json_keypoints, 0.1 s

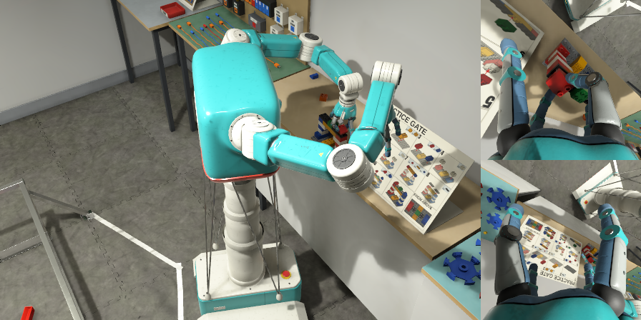R 383 -293 408, -1 0 -100, -15 99 0, 126, tips 0 -73 123, 72 0 123, 0 72 123, -72 0 123. L 414 91 139, -3 9 -99, -96 -29 1, 25, tips 0 18 122, 81 0 120, 0 -20 123, -76 0 122. Base. Camera -108 -1381 1375, 6 74 -67, 99 -13 -5
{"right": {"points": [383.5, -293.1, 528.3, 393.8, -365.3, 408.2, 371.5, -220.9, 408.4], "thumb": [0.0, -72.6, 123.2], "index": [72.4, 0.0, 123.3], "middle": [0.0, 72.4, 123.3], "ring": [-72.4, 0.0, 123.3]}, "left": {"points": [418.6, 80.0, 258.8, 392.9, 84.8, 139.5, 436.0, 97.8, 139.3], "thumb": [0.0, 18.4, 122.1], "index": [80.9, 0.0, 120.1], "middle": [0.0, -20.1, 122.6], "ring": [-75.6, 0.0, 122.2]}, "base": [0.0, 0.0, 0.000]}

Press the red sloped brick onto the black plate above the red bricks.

{"right": {"thumb": [0.0, -72.5, 123.2], "index": [72.3, 0.0, 123.3], "ring": [-72.3, 0.0, 123.3]}, "left": {"points": [417.2, 78.0, 253.4, 398.4, 84.9, 134.1, 427.5, 93.8, 133.9], "thumb": [0.0, -3.7, 108.4], "index": [84.9, 0.0, 117.3], "middle": [0.0, 13.2, 101.4], "ring": [-75.5, 0.0, 122.2]}}
